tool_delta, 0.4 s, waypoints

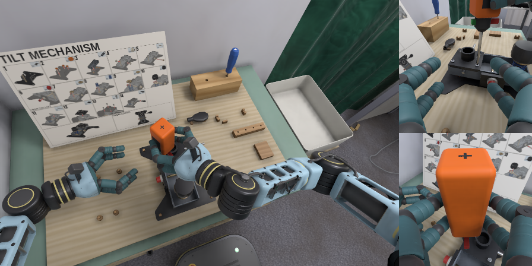R -36 476 230, -69 33 64, 68 0 74, 35, tips 19 -25 130, 19 26 131, -19 26 131, -19 -25 130. L -141 566 202, 81 22 55, 56 1 -83, 59, tips 19 38 131, 19 -38 131, -19 -37 132, -19 38 131. Base. Camera 692, 9 87 48, 99 -11 0

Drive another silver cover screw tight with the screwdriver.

R494501504500499501486t500523492i500464483m500464483r500534485 L499499500500500500501t500500500i500500500m500500500r500500501 B500500500
